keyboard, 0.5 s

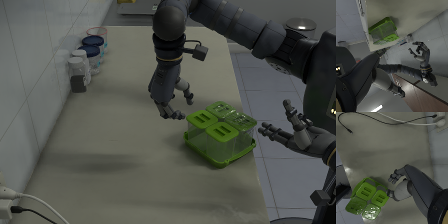R 39 520 791, 48 80 36, -62 60 -50, 23, tips 15 27 124, 23 66 126, 6 66 125, -10 40 66, -21 39 60. L 234 463 690, -59 -61 53, 17 -73 -66, 96, tips 20 13 123, 27 -143 98, 5 -154 102, -10 -38 59, -24 -37 54. Camera 710, 0 56 83, 100 0 0

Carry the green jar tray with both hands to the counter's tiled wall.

R> d1 f4 s4 i1 q1 L> f12 w10 k3 j2
